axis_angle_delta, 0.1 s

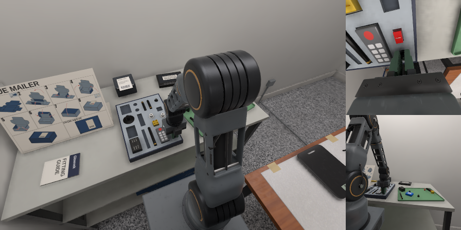R 382 -12 52, 0 0 -100, 2 -100 -1, 10. Base. Head -21 50. Camera 12 139 672, 60 -23 -77, -36 -93 0

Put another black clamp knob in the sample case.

position: 0.0 0.0 -0.4; gripper: 0.0
base: 0.0 0.0 0.0
